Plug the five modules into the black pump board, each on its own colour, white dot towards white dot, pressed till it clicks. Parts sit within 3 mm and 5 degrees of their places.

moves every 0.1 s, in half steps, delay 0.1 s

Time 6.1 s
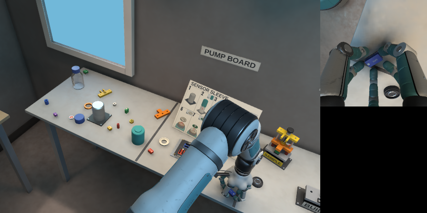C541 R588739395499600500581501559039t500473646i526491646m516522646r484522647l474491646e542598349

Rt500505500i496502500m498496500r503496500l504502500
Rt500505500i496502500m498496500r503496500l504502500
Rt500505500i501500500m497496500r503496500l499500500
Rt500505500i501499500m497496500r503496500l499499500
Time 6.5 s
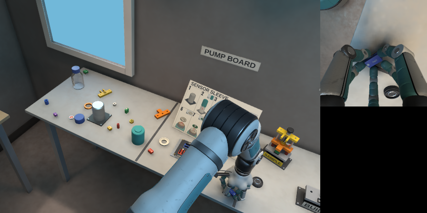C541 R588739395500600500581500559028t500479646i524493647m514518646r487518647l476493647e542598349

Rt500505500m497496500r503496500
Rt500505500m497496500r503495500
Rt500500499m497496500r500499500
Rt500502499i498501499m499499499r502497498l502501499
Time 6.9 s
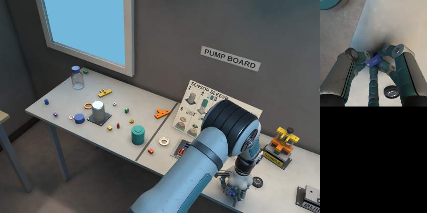C541 R588739395500600500581500559019t500484647i525492647m511515647r490515648l475492647e542598349

Rt500511494i485505493m492489492r509487491l515505493
Rt500520488i473509484m485479482r517477481l527509484
Rt500525483i467510478m481474476r520472474l532510478
Rm483475477r518473475
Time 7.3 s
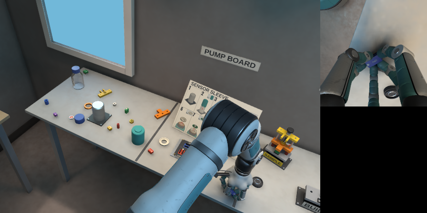C541 R588739395500600500581500559014t500485646i522494646m508513645r492513646l478494646e542598349

Rm484475479r516473477l531508479
Ri469508479m485475479
R498496499
R498480499
R498462499
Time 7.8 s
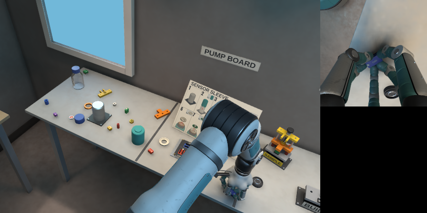C541 R588739395499600500581501559013t500485646i522494646m507513645r493512645l478494645e542597349

R495438504500498500500
R489418512500494500500
R478412531500488500500
R463420550500482500500i468507478m486474479r515473477l531507479
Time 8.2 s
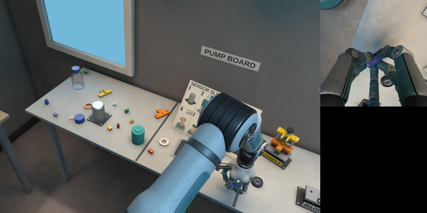C541 R587724398500600500579500561013t500485646i522494646m507513645r493512645l478494645e536588346

R452438569500480500500
R445456581500480500500
R442472587500480500500
R439484587500480500500m487475480r514473478
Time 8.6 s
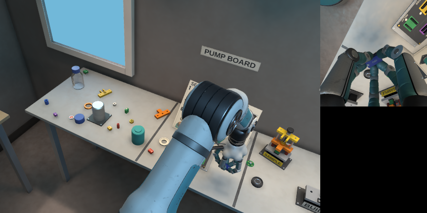C541 R576712414500600500569500573013t500485646i522494646m508512645r493512645l478494645e527586351

R439494587500480500500i468505479m490477482r511475481l532504479
R438498589502480501500t500528481i469502480m491480484r509478483l533500479
R438502589502480501500i469501480m491481485r509479484l533499479
R440504586500482500500
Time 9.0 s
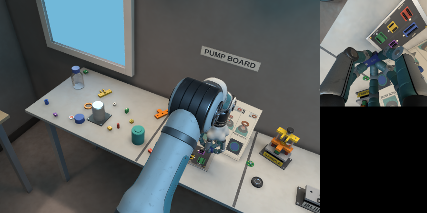C541 R562711434500600500557500582011t500481647i521497645m506509643r495509644l478496645e521593360

R445508581500484500500t500529480i468500480m491482486r509480485
R452512572502488501500
R465516549502492501500i467499479m492482486r508480485l533503478
R479518529
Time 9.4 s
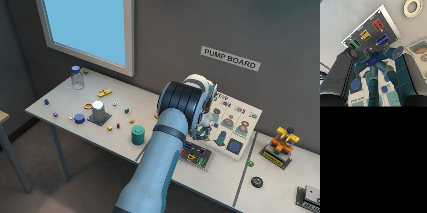C541 R550713451500600499547501588011t500482647i522497645m506509643r494509644l479494645e517602369

R491510511t500529480i467499478m493482487r508481486
R499502502
Ri466500478m494482488
hold
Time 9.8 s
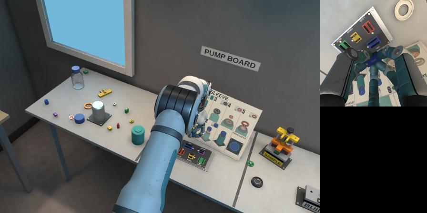C541 R548716454500600500547500588011t500482647i522494645m506509643r494509644l478494645e516604370

Rt500530479m494483488r507481487
hold
Ri466500477m495483489r506482488l533502478
R502498497
Rm496484490r505482488
hold
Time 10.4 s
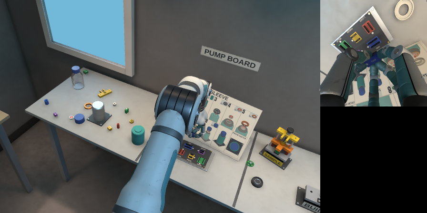C541 R549716454500600500547500588011t500482647i522494645m506509643r494509644l478494645e516604370

Rt500530478r505482489l534501477
Ri465499477m497484491r504483489
R500504500499498502500
R500516500495498504500m498485492r504483490
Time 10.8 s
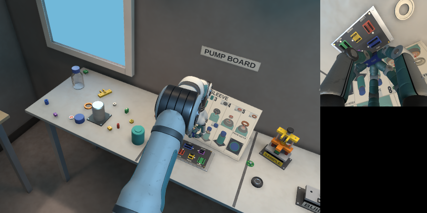C541 R549716454499600499546501589011t500482647i522494645m506509644r494509644l478494645e516605370

R502534501491498504500
R501550503488498505500
R499556502491498504500t500531478m499485492r503483491l534500477
R500550500496500502500
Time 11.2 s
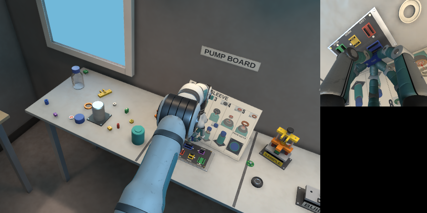C541 R549726454496600492545509589011t500482647i522494645m506510644r494509644l479494645e518618374

R501538498
R501528498r502483491l535499477
R499518497
R499510497t500531477i465500477m500485493r501483491l535498477
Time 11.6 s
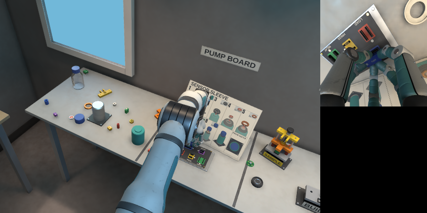C541 R549733454496600491545510589011t500482647i522494645m506510644r494509645l479494645e519623376

R501506498
R501506498
R499508497m501485493r500484492
R499514497
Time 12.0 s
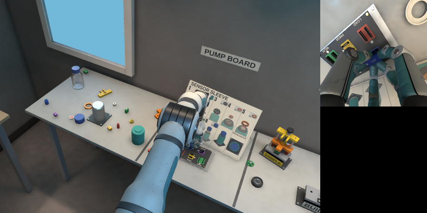C541 R549734454496600492545509589011t500482647i522494645m506510644r494509645l479493645e519624376

R501520498
R501526498
R499530497t500528482i469509479m485479479r517477477l530510479
hold
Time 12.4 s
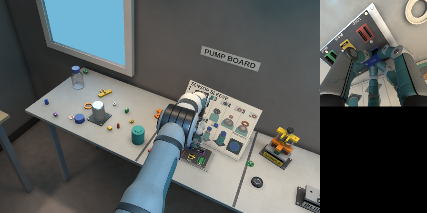C541 R549735455496600492545509589011t500481647i522494645m506509643r494508644l479493645e519625376

hold
hold
R500514496
R501502494
R500494496
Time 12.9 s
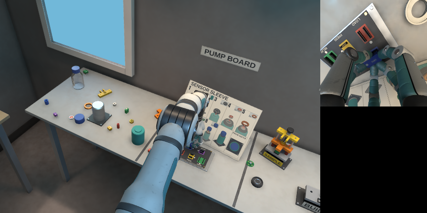C541 R548735455496600491545510589011t500482647i522496645m506510643r495509644l479495644e519625376

R500486496
R500484496
R499488497
R497496498
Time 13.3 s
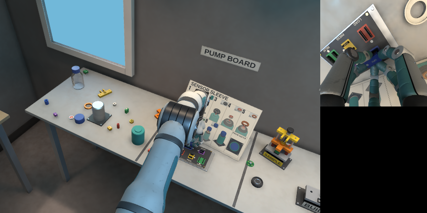C541 R548733454496600491545510589011t500483647i522496645m506510644r495510644l479496644e519622376

R497500498
R498502496t500526483r515476477l530506480
R499502497
R499502497
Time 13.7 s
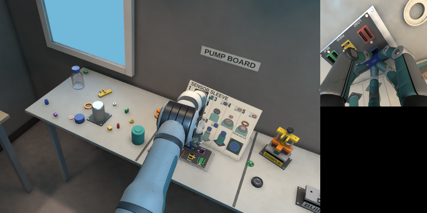C541 R548733454496600491545510589011t500483647i522496645m506510643r495510644l479496644e518622376

R499504497
R501506498
R501508498
R500510496
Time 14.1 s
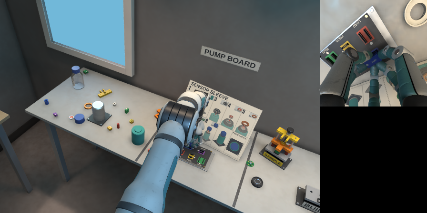C541 R548734454496600491545510589011t500483647i522496645m506510643r495510644l479496644e518623376

R500516496
R499522497
R499528497
hold
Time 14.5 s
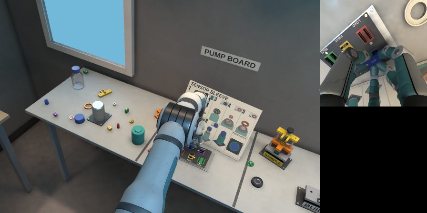C541 R548735455496600492545509589011t500482647i522495645m506510643r495509644l479495644e519625376

R500528496
hold
hold
R500512496
R501500494
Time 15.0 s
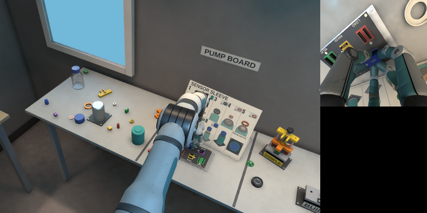C541 R548735455495600492545509589011t500482647i522495645m506510643r495509644l479495644e519624376

R503498495
hold
R501502494
hold
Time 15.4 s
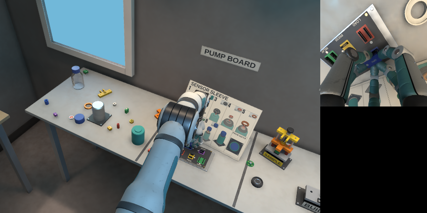C541 R548734455496600492545509589011t500483647i522496645m506510643r495510644l479496644e519623376

R498502495
R498502496
R495502497
R494502499
R494502499
hold
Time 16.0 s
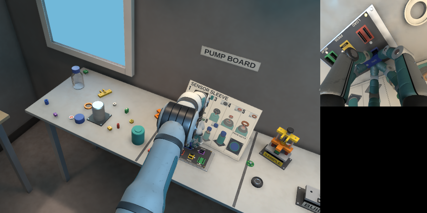C541 R548734455496600492545509589011t500483647i522496645m506510643r495510644l479496644e518624376

R498504495
R501506494
R501512494
R500518496
R498524495
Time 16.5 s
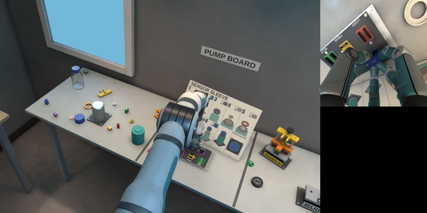C541 R548735455496600492545509589011t500483647i522496645m506510643r495510644l479496644e519624376

R498530495
R498530495
hold
hold
R496514495
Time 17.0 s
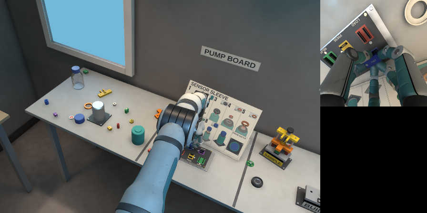C541 R548735455495600492545509589011t500482647i522495645m506510643r495509643l478495644e519625376

R496500495
R495498497
R495500497
hold
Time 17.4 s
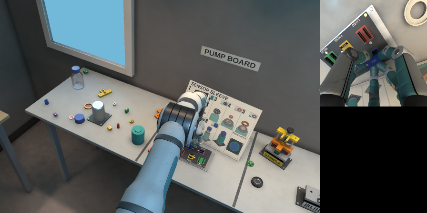C541 R548735455496600491545510589011t500483647i522496645m506510643r495510644l478496644e518624376

hold
R498502496
R500502496
R501502494
R504502493
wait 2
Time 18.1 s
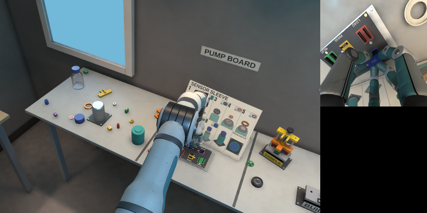C541 R548735455496600492545509589011t500483647i522496645m506511643r495510644l479496644e519623376

R498504495
R498506496
R498512496
R498518496
R498524496
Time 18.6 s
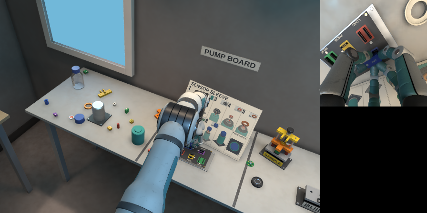C541 R548735455496600492545509589011t500483647i522496645m506510643r495510644l479496644e519624376

R498528495
R498526495
hold
hold
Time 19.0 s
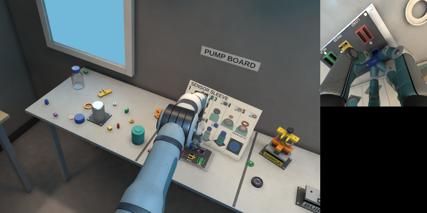C541 R548736455496600492545509589011t500483647i522496645m506510643r495509643l479495644e519625376

R498530495
R498534495
R497534494
R497536494
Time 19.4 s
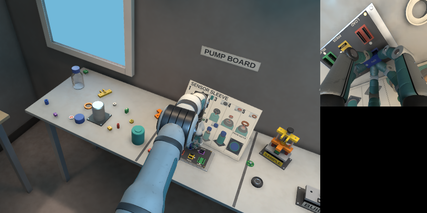C541 R548736455496600492545509589011t500482647i522495645m506510643r495509643l479495644e519626376

R497538494
hold
hold
R498518495t500515493i483504492m492488492r508488491l517504492
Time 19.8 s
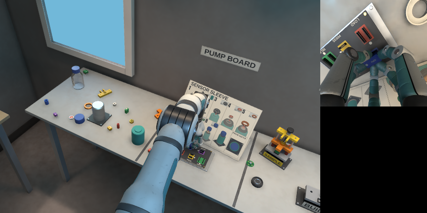C541 R548736455496600493545508589011t500482647i522495645m506510642r495509643l479495644e519626376

R499502497t500501500i499500500m500499500r500499500l501500500
R501500498t500499500i500499500m501500500r500500499l500499500
Rr500500499l500500499
Rt500500499i500501499m500501499r500500499
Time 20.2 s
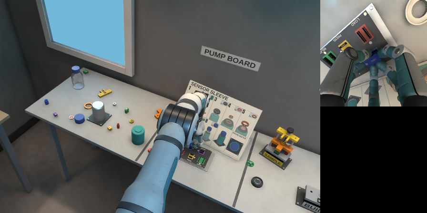C541 R548736455496600491545510589015t500479648i524494646m508510643r494510643l476494645e519625376

Rt500500499i500501499m500501499r500501499l500500499
Rt500496499i504499500m502504500r497504500l496499500
Rt500489499i509496501m507510502r492511502l490496501
Ri510495501m508511503r491511503l489495502
Rt500495500i506497501m507509503r492509503l493497502
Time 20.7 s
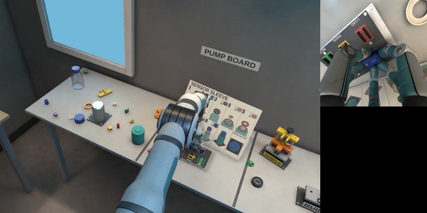C541 R548736455496600491545510589029t500472647i529492646m511516644r490516644l471492645e519625376

R500492496503500499500i501499501l499499501
R499482493506500497500i498500500r497503501
R498474492510500494500t500501500i497500500l503500500
R498472492512500495500i497500500m501501501l503500500
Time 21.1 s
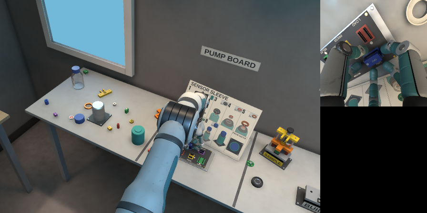C541 R548734454497600495545506589042t500470647i532490647m516523646r483523646l467490646e518618375

R498478492509500496500i497501500l503501500
Ri497501500l503501500
hold
hold
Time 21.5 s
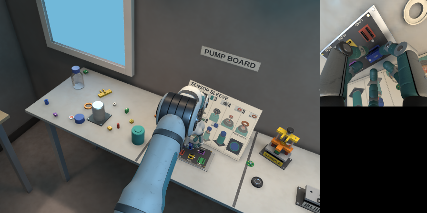C541 R548731453500600500545500589043t500470647i529491647m517524647r483524646l471490646e517613373

hold
Rt500502500i499500500m499498500r501499500l501500500
R501500498t500505500i496501500m497496500r503496500l504501500
Rt500505500m497495500
R501502498t500505500i495502500m497495500r503496500l504502500
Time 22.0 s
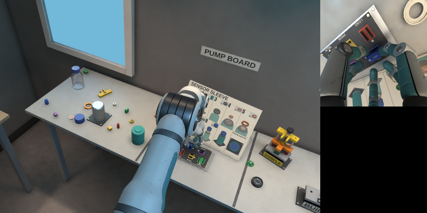C541 R548731453500600500545500589036t500475647i525492647m515521647r485521647l474491646e517613373

Rt500505500i495502500m497495500r503496500l504502500
R499500497t500505500i495502500m496495500r503496500l504501500
R499500497t500505500i495502500m496495500r503496500l505501500
Rt500505500i495502500m496495499r503496500l505501500
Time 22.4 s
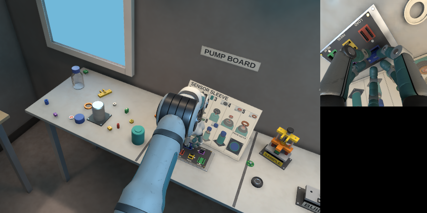C541 R548731453500600500545500589026t500480647i521493647m512516647r487517647l478493647e517613373

R501502498t500505500i495501500m496495499r503496500l505502500
R501504498t500505500i495501500m496495500r503496500l505502500
R499504497t500505500i495502500m497496500r503495500l505502500
R499504497t500505500i495502500r503495500l501500500
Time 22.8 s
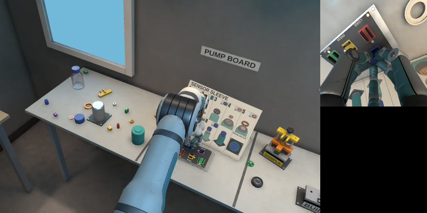C541 R548732454500600500545500589013t500486647i515495647m508511647r491513647l482494647e518614373

R499506497t500502499m499499499r501499499l502501499
R499508497t500503498i495502497m497496497r503495496l507502496
Rt500505496i492503494m495492494r506492493l511504494
Ri491503494m494492494r507490493l513504493
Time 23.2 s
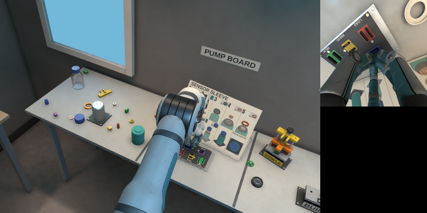C541 R548732454500600500545500589008t500489646i512496646m506508646r492512647l483494647e518614373

Rt500500499i498501499m499498499r502496498l506503498
Rt500499500
hold
Rm499498499l505503497
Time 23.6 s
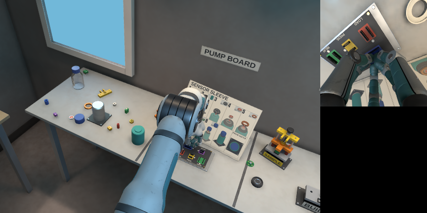C541 R549733453500600500545500589007t500489645i511496645m505508645r492512646l484494647e518614373

Ri499501499
Rm498498499
Rl505503497
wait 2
R498490496i499501499m499498499l505503497
R498472496t500496501i503499500m502503500r499500499l501502498
R496448495500498500500t500489502i509497501m507509501r495505500l496499500
R494430490500496500500t500487501i511497501m509512501r494509500l490497501
